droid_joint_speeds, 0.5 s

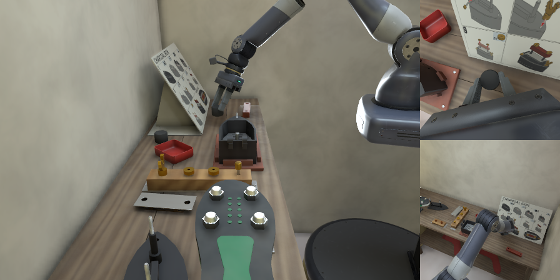R joints 1 54 77 40 35 -79, 643 72 74, 33 36 -87, 74 -67 0, 40. Torso joints 521. Base. Camera 286 1088 412, 33 -85 -40, -94 -35 -4

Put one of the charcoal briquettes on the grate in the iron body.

[-0.28, -0.26, 0.05, -0.25, 0.34, -0.04, 0.67, 0.000, 0.000, 0.000, 0.000]
